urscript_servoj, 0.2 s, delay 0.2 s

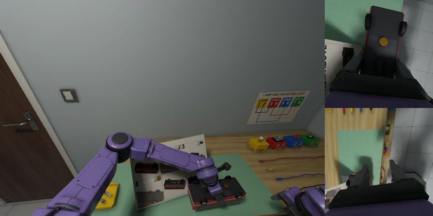R joints 112 68 63 120 51 81 77, 517 -281 183, 39 -3 -92, -66 -71 -25, 60. L joints 90 21 77 96 61 63 6, 510 -57 114, 24 -35 -91, -83 -55 0, 82. Torso joints 733. Base. Camera 133 39 717, 79 38 -47, 43 -90 0
servoj([1.9601, 1.1891, 1.1041, 2.0878, 0.8955, 1.4067, 1.3413]) # right
rq_move(92) # right
servoj([1.5654, 0.3698, 1.3413, 1.6816, 1.0702, 1.0926, 0.1127]) # left
rq_move(32) # left
set_torso([0.733])
set_base([0.000, 0.000, 0.0000])

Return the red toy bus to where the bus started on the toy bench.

servoj([1.9565, 1.1904, 1.1020, 2.0900, 0.8910, 1.4023, 1.3461]) # right
servoj([1.7292, 0.5142, 1.4546, 1.7674, 1.2231, 1.2777, -0.0727]) # left
rq_move(59) # left
set_torso([0.735])
set_base([0.000, 0.000, -0.0001])
